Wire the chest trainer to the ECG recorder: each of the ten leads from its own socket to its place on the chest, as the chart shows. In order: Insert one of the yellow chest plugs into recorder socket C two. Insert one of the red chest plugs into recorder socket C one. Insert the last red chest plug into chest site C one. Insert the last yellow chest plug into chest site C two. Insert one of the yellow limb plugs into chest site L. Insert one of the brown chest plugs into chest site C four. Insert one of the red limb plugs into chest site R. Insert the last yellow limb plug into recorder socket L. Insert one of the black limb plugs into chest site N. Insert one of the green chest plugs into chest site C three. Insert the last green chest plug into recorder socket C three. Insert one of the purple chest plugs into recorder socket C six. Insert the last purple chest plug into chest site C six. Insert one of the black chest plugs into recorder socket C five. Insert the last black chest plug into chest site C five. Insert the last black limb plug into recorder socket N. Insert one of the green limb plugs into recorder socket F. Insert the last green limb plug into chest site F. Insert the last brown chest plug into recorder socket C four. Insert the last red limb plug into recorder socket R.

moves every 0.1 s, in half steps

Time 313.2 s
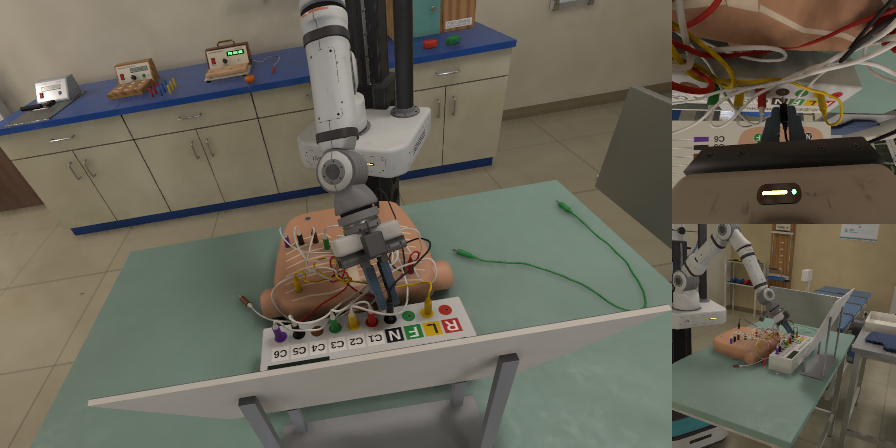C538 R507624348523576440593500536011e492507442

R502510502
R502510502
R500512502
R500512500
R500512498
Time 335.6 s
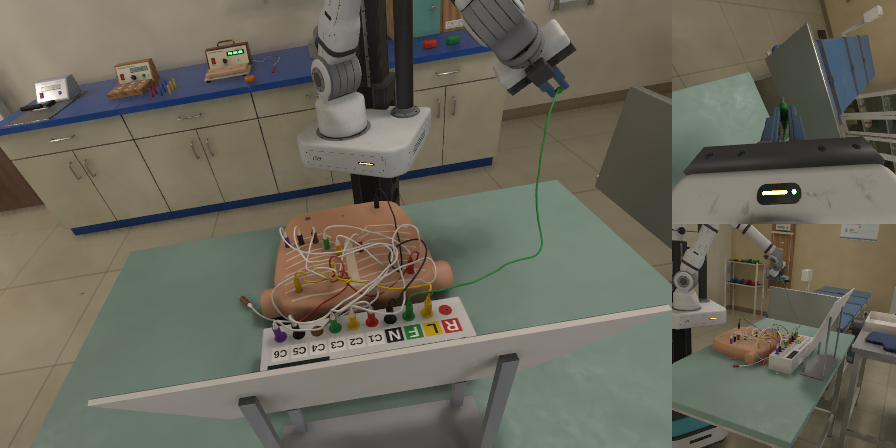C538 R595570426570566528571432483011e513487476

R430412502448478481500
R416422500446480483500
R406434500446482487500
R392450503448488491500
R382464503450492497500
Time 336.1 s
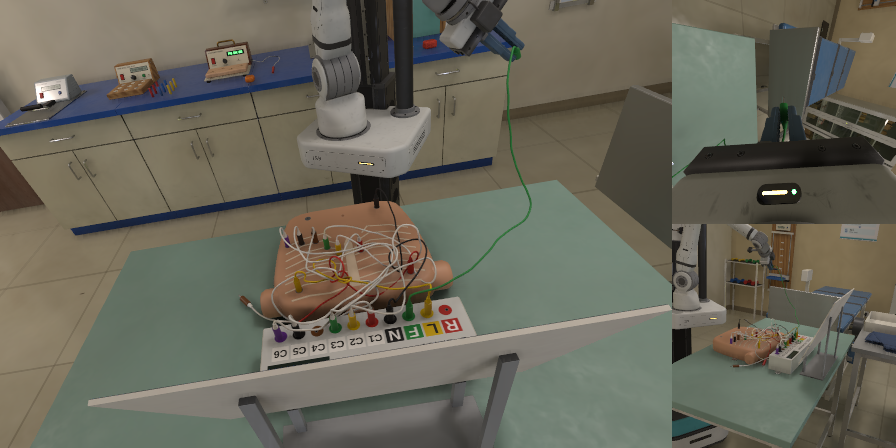C538 R571553426575565507562426527011e497478499

R376478503452496501500
R372486501454498505500
R370494499456502507500
R368496499456504511500
R366498499456508515500
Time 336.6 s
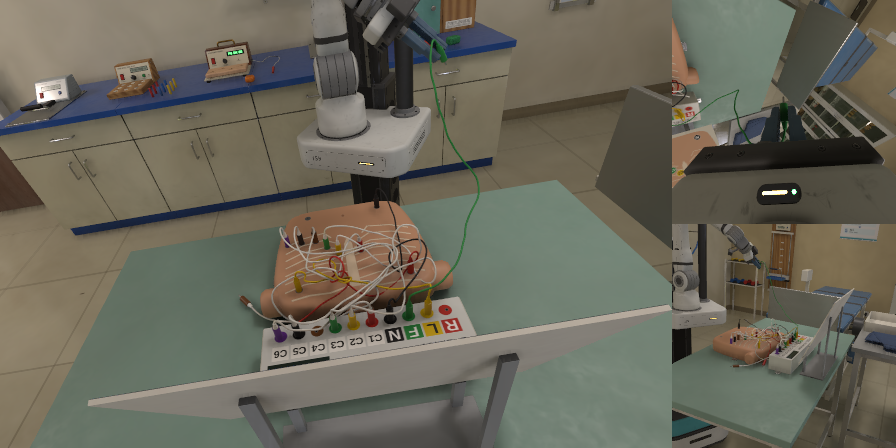C538 R538550427572566479565446554011e489478523

R366498499458510519500
R366500499461512521500
R364504500463512525500
R364510499465512529500
R364518500471510531500
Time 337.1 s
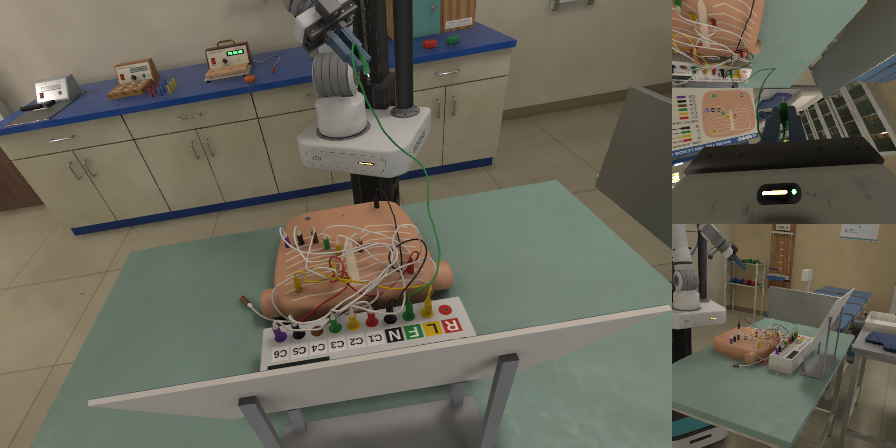C538 R504551427556566450577480560011e498481539

R368534499479506533500
R376552501485502530500
R390576503493494526500
R406594504501486522500
R428612504506480516500
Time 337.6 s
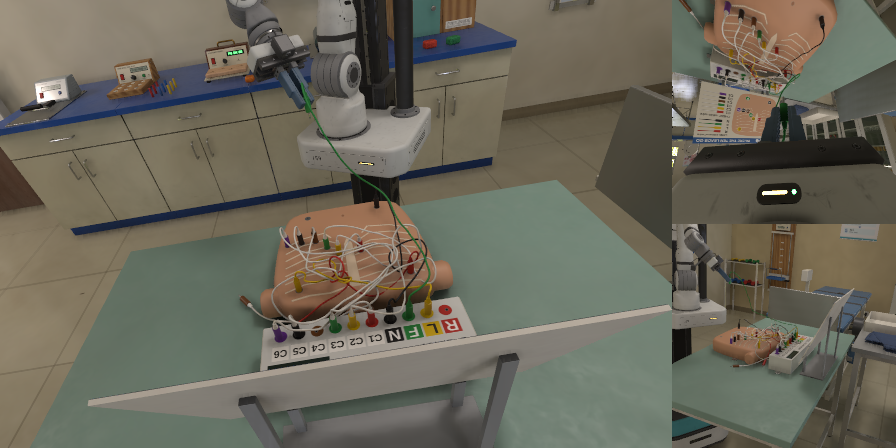C538 R477568428543572446575504566011e499478526

R446622503510476510500
R458628505512474504500
R462630503510474500500
R468630503506476498500
R476630503504482498500
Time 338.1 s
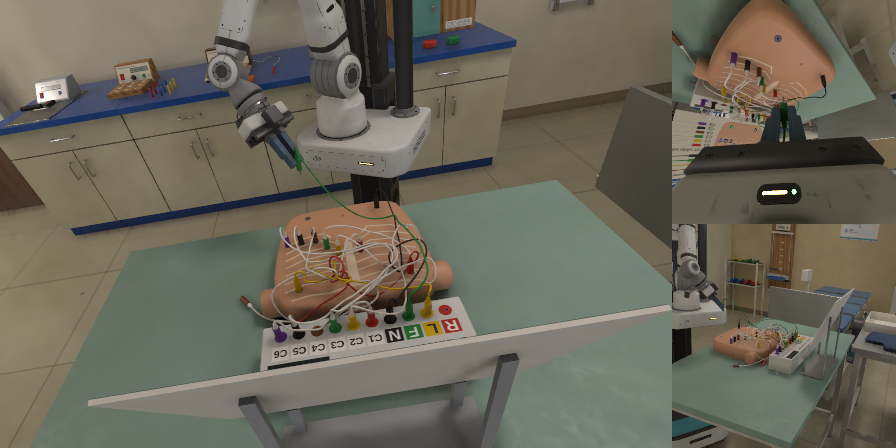C538 R467600428553576462559500581011e475480495

R488626504502490500500
R496616502
R500592502
R500566502500500502500
R500534502
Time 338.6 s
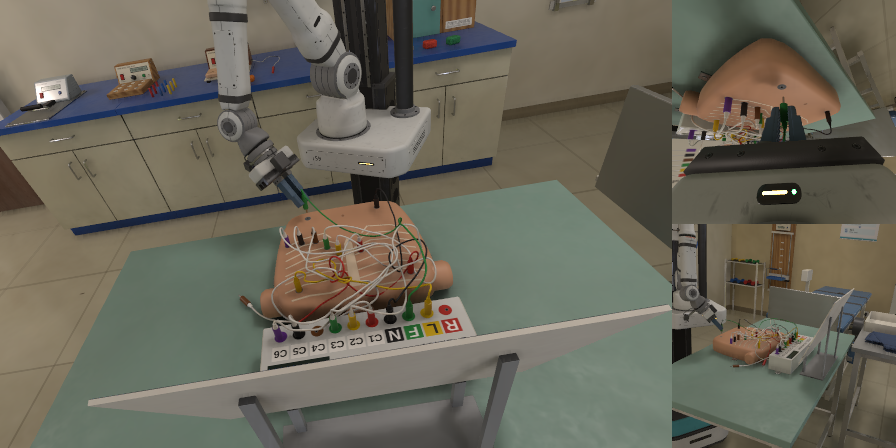C538 R466625429554576464556499583011e456492474

R500512502
R500500500
hold
hold
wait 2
R500504500
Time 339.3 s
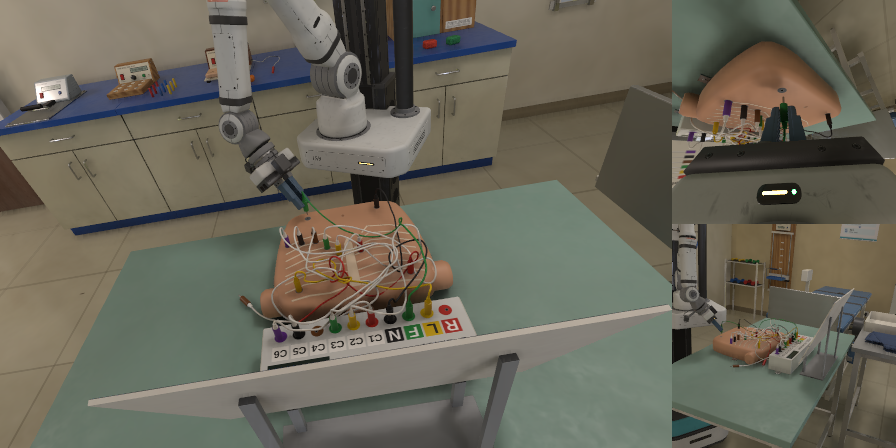C538 R466625429553577464557500582011e455493473

R498508498
R498510498
R498510498
R500512500
R500512502
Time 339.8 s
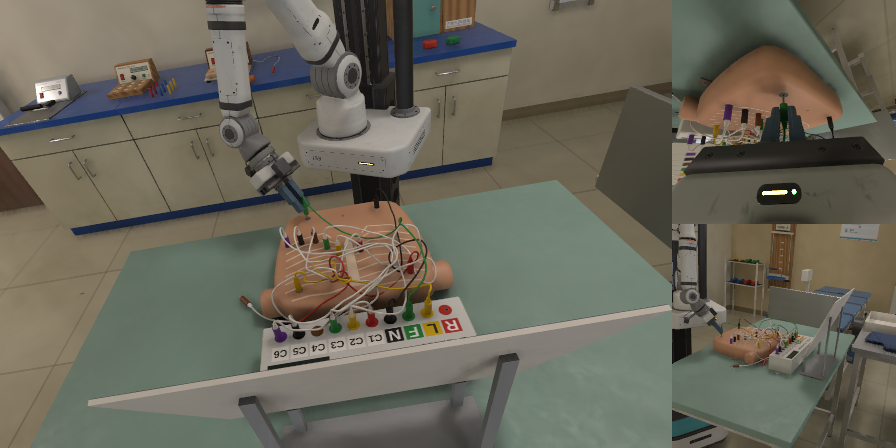C538 R466628428553577464557500582011e453494471

R500510502
R500510500
R500512500
R500514500
R500514500
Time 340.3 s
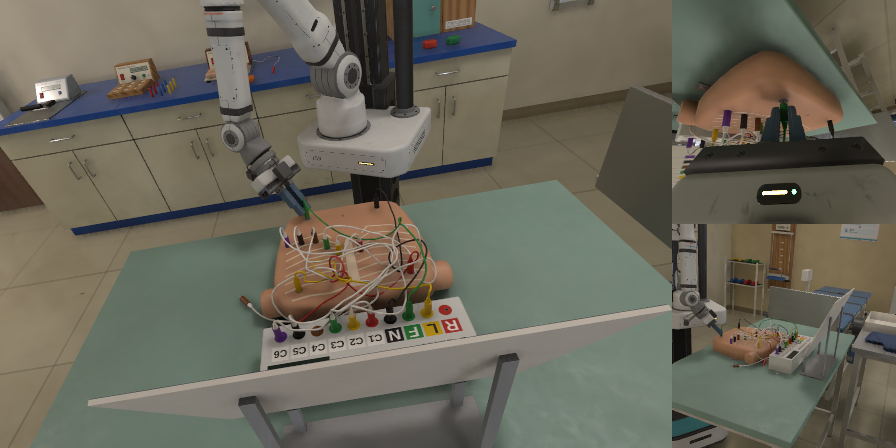C538 R466630428554576464557500582011e451496470

R500514500
hold
hold
hold
R500502500
R500500500
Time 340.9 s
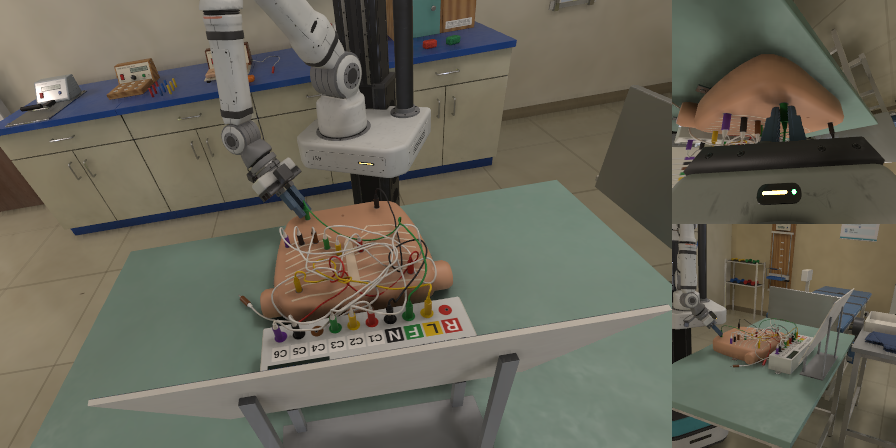C538 R466631428554576464557500582011e450497469

hold
R500498500
hold
hold
R500498500500500500513
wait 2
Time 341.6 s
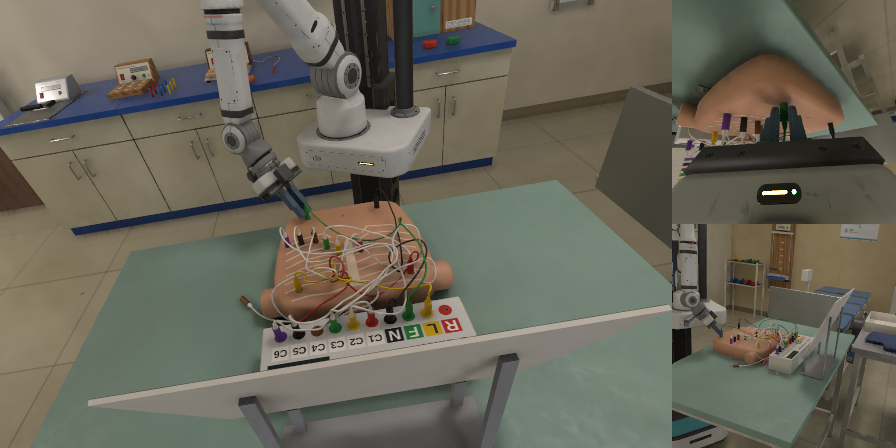C538 R466631428553577464557499582012e451497469

hold
hold
hold
R494492504
R482474512500500498500
R465448525
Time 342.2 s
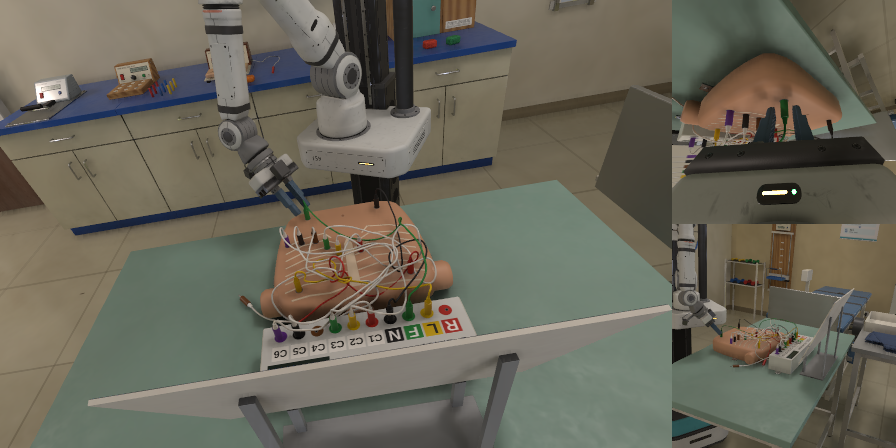C538 R463628430554576464557499582024e451495471

R449426535
R443416533502500498500
R444420519508498494500
R454436493518494490500
R463456461532488487500
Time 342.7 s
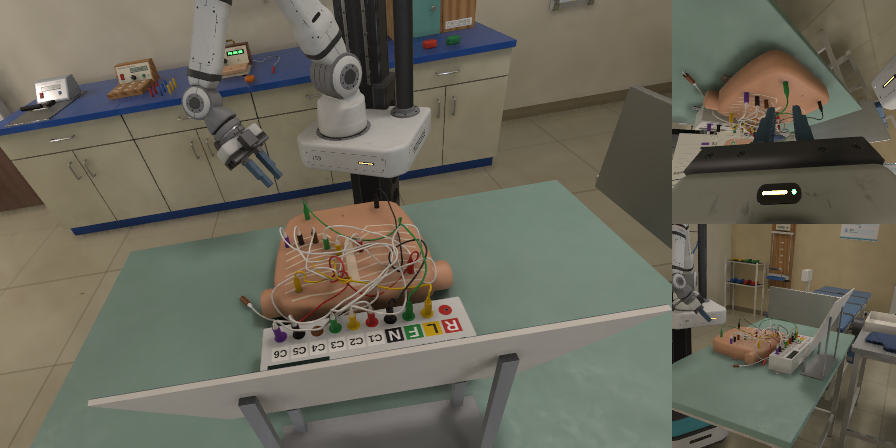C538 R450609434558576471554490583024e456487485

R474476437544486487500
R480486424552488493500
R484492422554490501500
R484494420556492509500
R484498420556496519500
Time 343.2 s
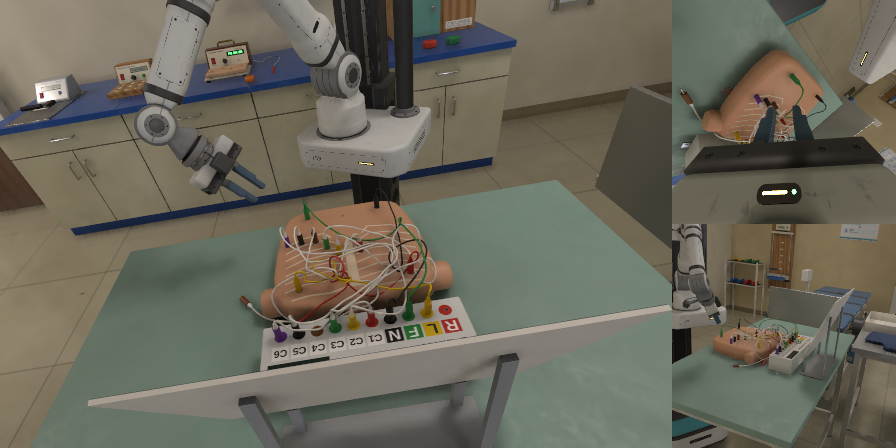C538 R445606415559579514547452574024e453498466

R484500422555498527500
R486502426553502533500
R486504428549506539500
R486510430545508545500
R486512434541510549500
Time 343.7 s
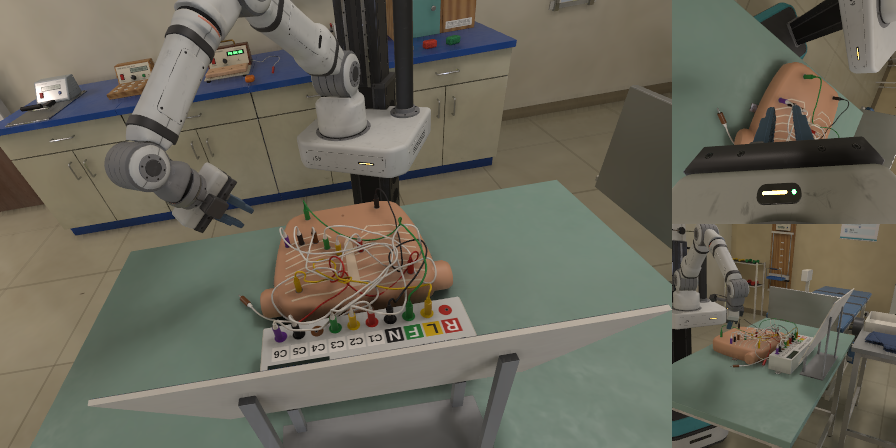C538 R441607396533581549567443547024e456514444

R488516440539514553500
R489522444535516557500
R489528446532518559500
R489532450528520559500
R489540454522520559500
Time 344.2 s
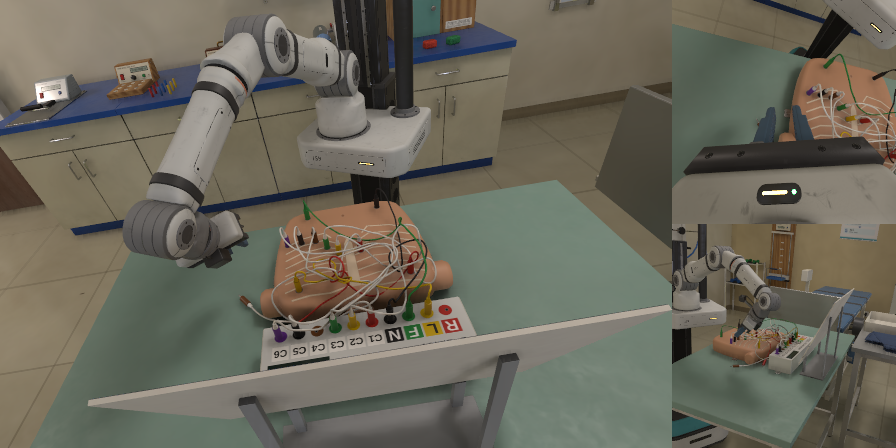C538 R438613382503572569594475522024e462536426

R487552460517520558500
R487572474515516546500
R484594494513512524500
R484594510508506508500
R484576516504504502500
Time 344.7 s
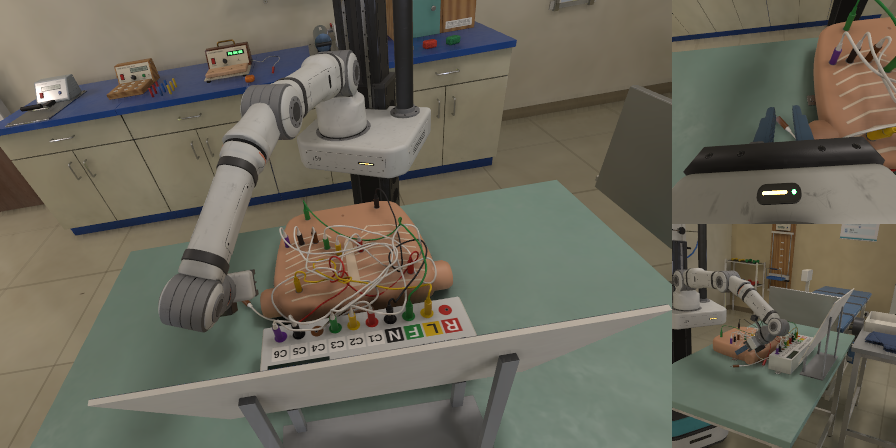C538 R434633379493563577600500510024e463563418

R490548514
R494522508
hold
hold
hold
hold
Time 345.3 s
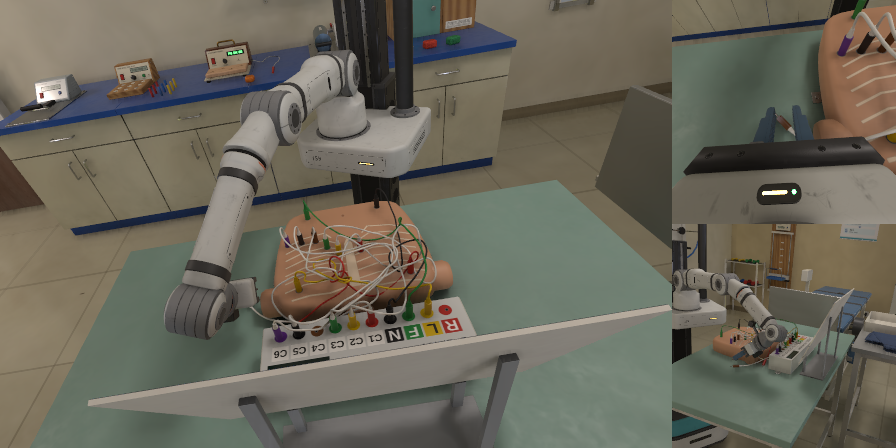C538 R433638380493563577600500509024e462566418

R498528502494498494500
R496554504488498490500
R496554504490498492500
R498530500
R502514500
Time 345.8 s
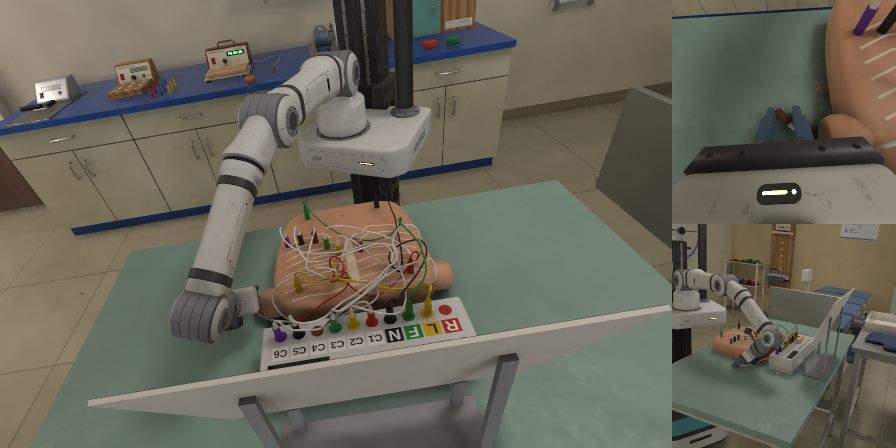C538 R433647380495568573599496511024e460567418

R500508500
R500506500
hold
hold
R500504500500500498476
hold
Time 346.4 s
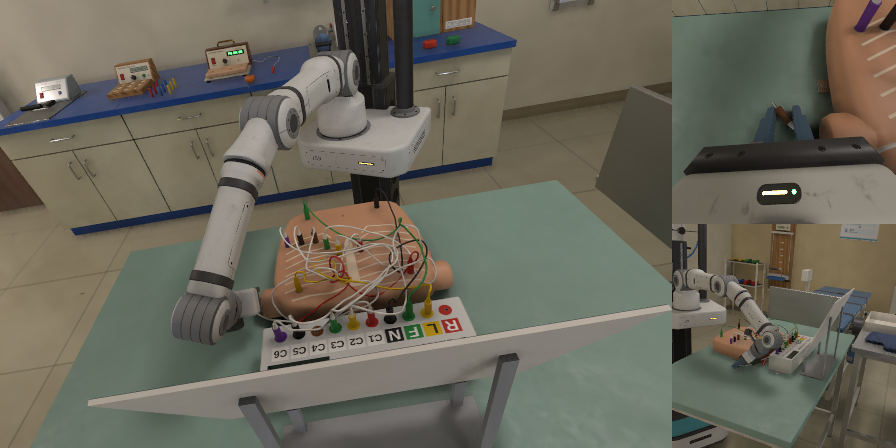C538 R433648381495568573599496511024e460569418

hold
R504504500500500500500
hold
hold
hold
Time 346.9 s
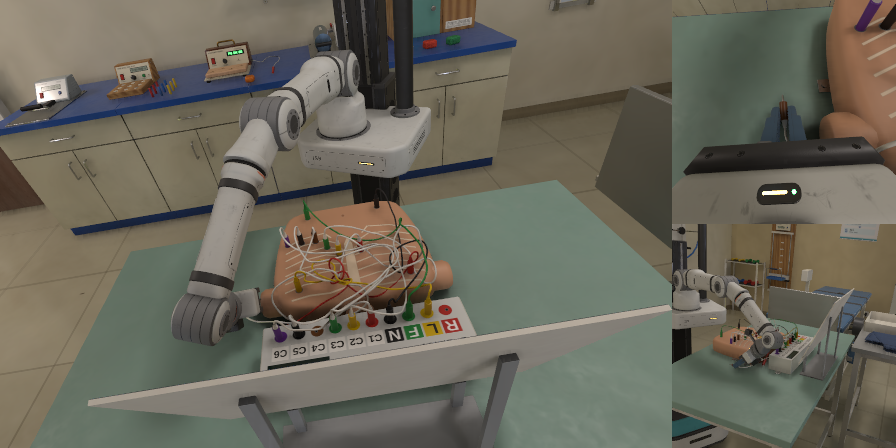C538 R433648380495568573599496511011e460569418

hold
R502482502
R502456502
R500420500
R500400500498500498500
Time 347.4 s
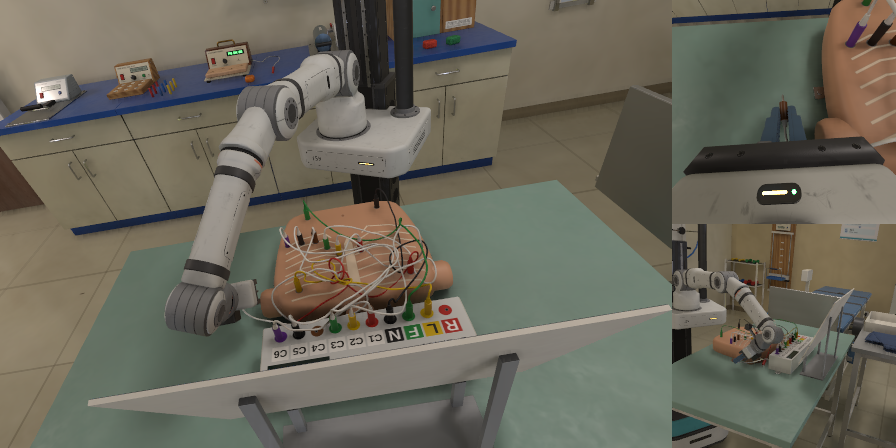C538 R433640381495568573599495511011e461562419

R508388492488498490500
R518388486475496481500
R525400477461496473500
R529416473451496467500
R533430471445496467500
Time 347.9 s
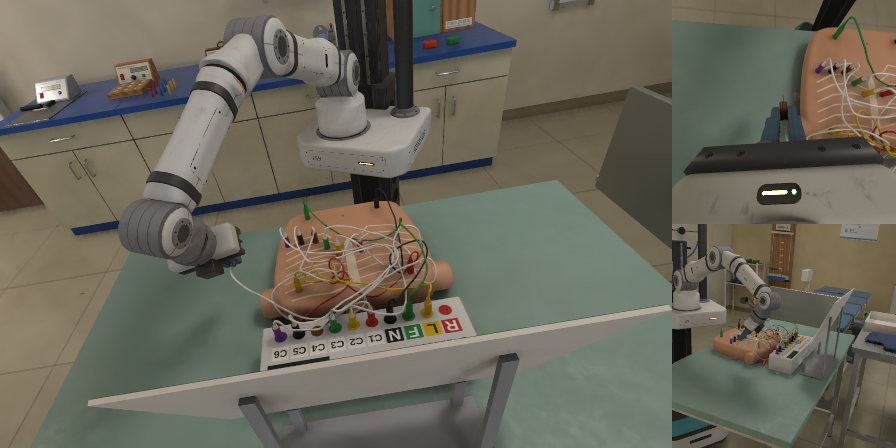C538 R438614376507584554597481517011e461534428

R535438469443496469500
R539448467441498471500
R543456463439500474500
R549466459439504478500
R555472453440506482500
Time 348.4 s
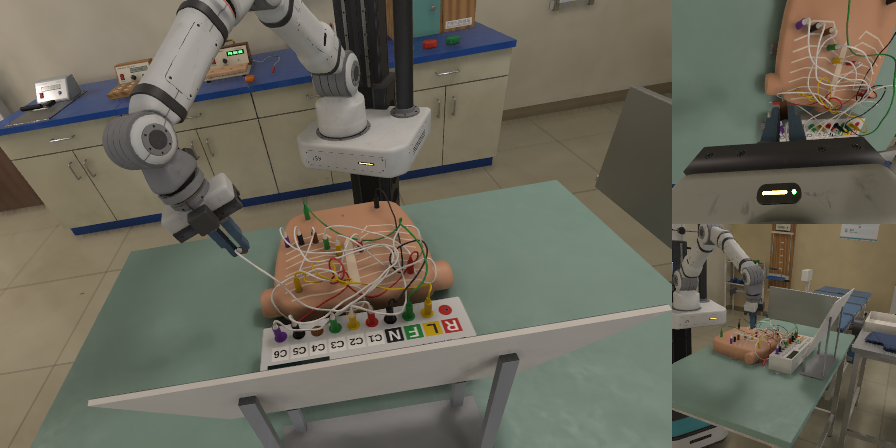C538 R448602367528596506591471531011e463511444

R563482446440508488500
R569488442440510492500
R574492440442514499500
R574496440446516507500
R575504442454516513500
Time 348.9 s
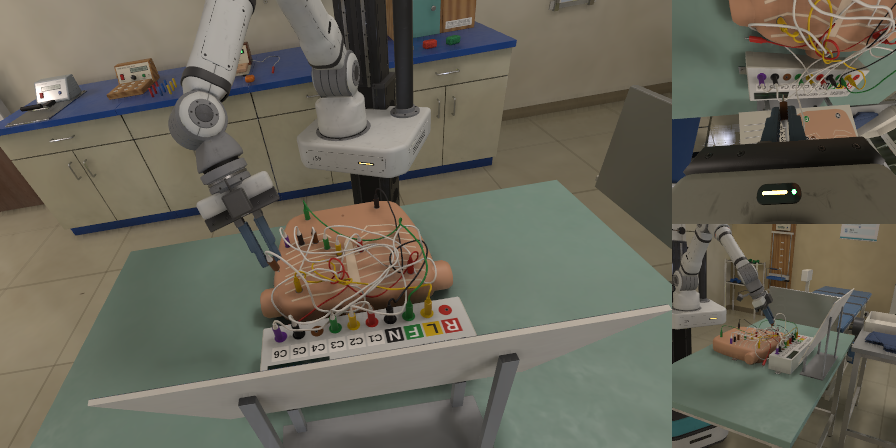C538 R466599353530585456593484534011e471499454

R567516448462516515500
R547546463474512513500
R526574481488506508500
R510592494496502504500
R504588498
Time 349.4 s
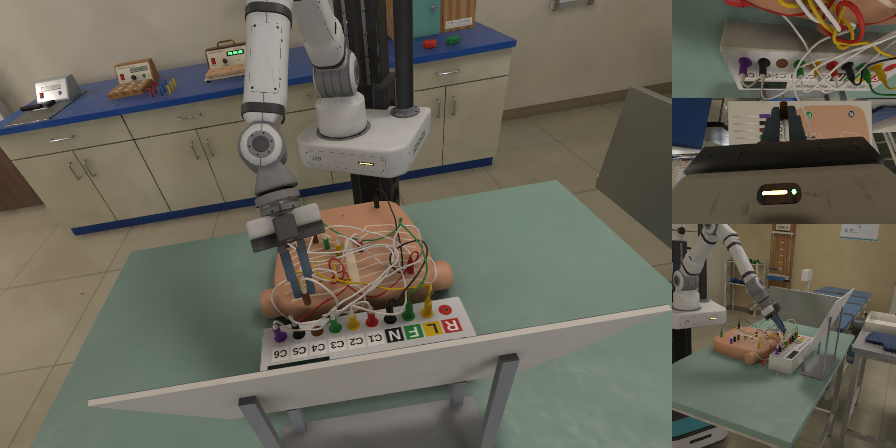C538 R475611345518577439596499527011e477503448

R502572502
R502550500
R500526500
hold
hold
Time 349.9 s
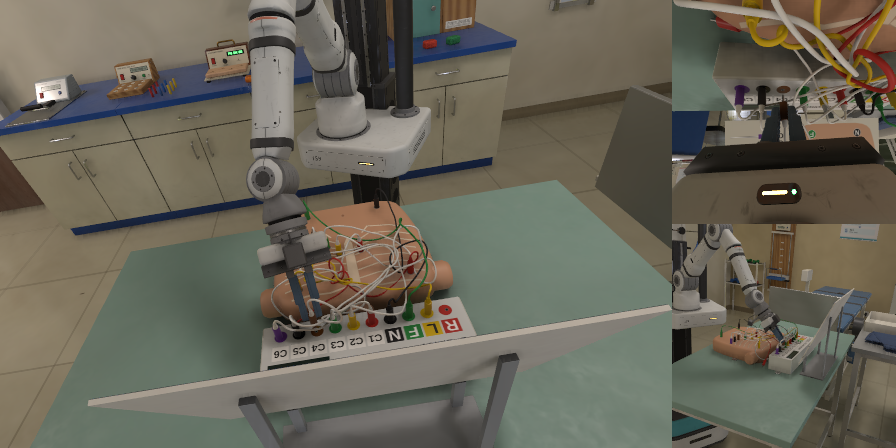C538 R476623345518577438596499527011e476508442

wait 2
R500500500
R500504500
R500508500
R500512500
R500510500
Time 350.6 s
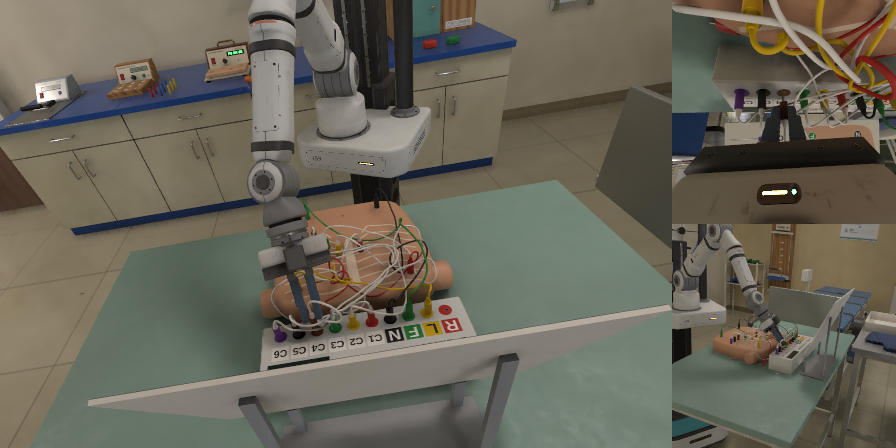C538 R476625345518577438596499527011e476509441

R500510500
R500510500
R502514502
R502518500
R502518500
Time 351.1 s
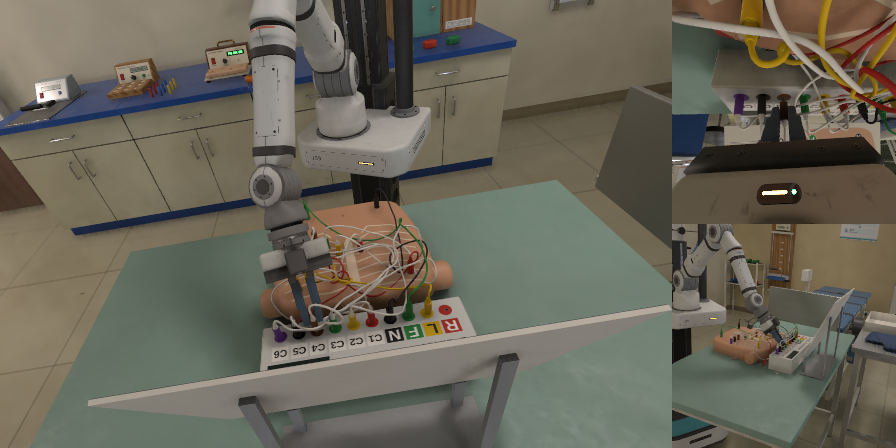C538 R476627345518576438596500527011e476510440

R502518500
R500520502
R502524500
R502528500
R502532500
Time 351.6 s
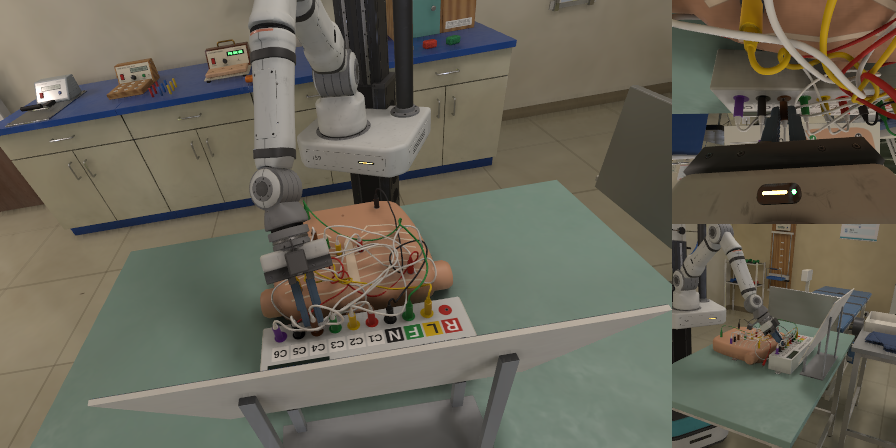C538 R476627345518575436596500527011e476511439

R500502496500500500500
hold
hold
hold
hold
hold
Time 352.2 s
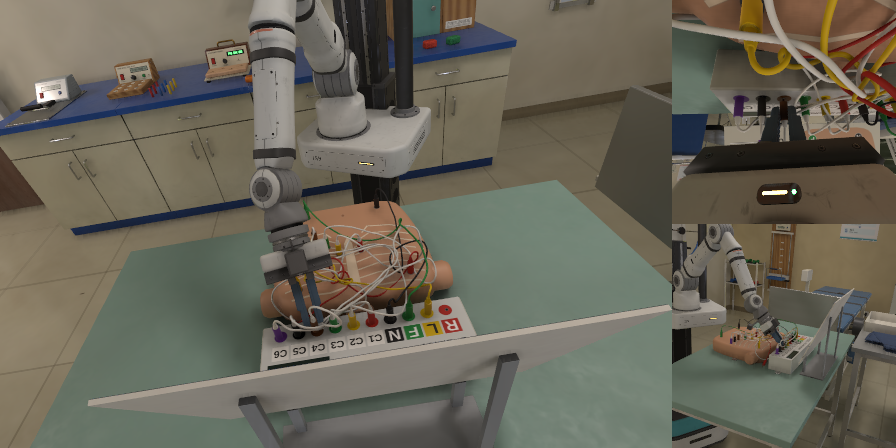C538 R476627345518575437596499527011e476511440

hold
R500508498498500500500
R500514498496500498500
R500520498496500498500
R500526498496500498500
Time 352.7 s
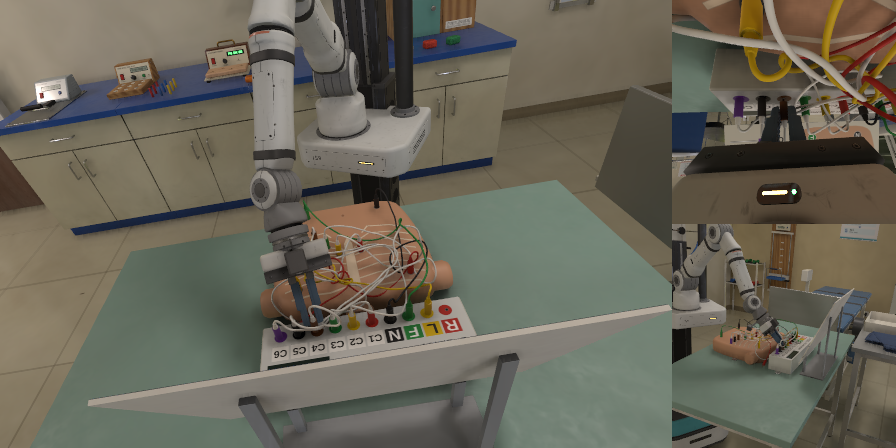C538 R476627345519573434596499527011e475511439

R500528500498500500500
R498528500498500500500
R498526500500500500500
R498524500500502500500
R500518500
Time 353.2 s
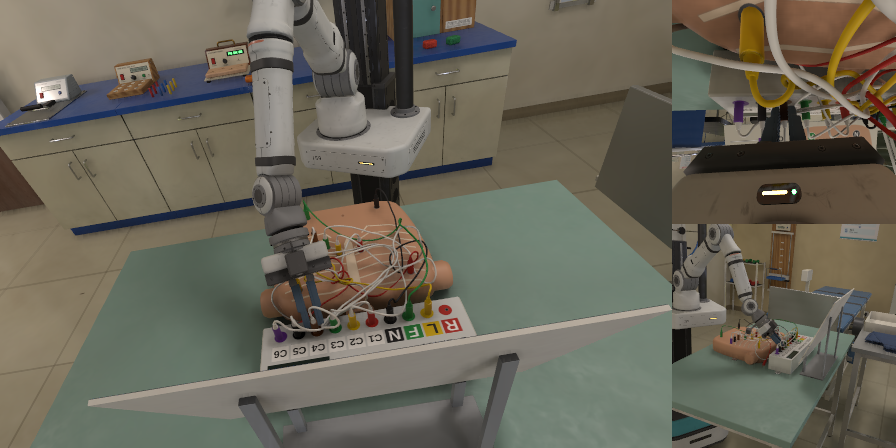C538 R475628345520569430596500528011e474513439

hold
R500512500
R500506500
R500504500504500500500
hold
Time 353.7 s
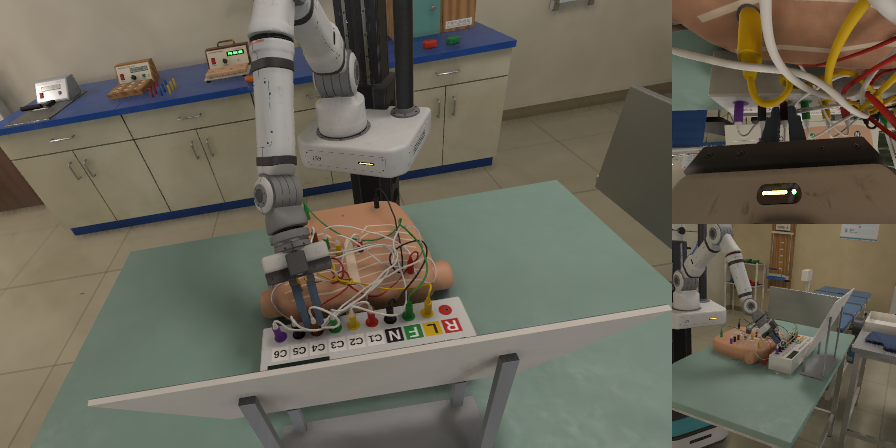C538 R475628345520569430596500527011e474512439

hold
hold
R500500500500500500500
hold
hold
hold
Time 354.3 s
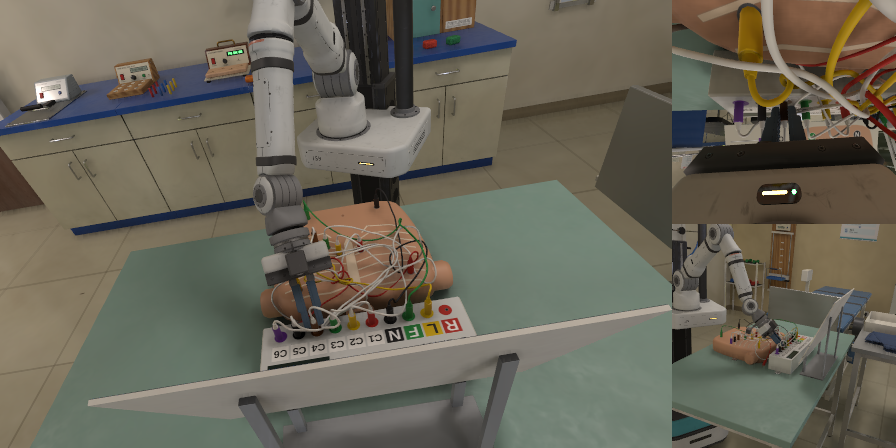C538 R475628345520569430596500527011e474512439

R500500500500500500510
R500500500500500500507
hold
hold
hold
R496488514502500500500
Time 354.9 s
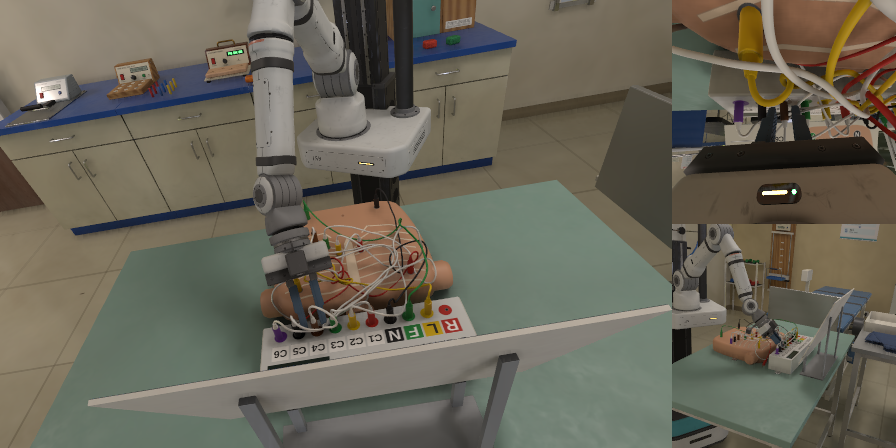C538 R475628345520569430596500527021e474512439

R491472530
R483448554
R480428571
R476420573498494500500
R472424565494484500500
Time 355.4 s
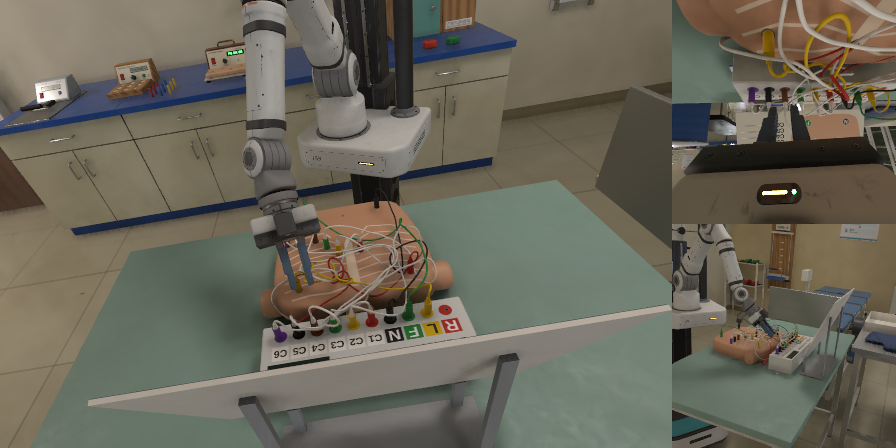C538 R471615358521569431596500528018e473500452

R467446537490468500500
R462466507488452500500
R458484487488442502500
R456494483488438502500
R458500483492436506500
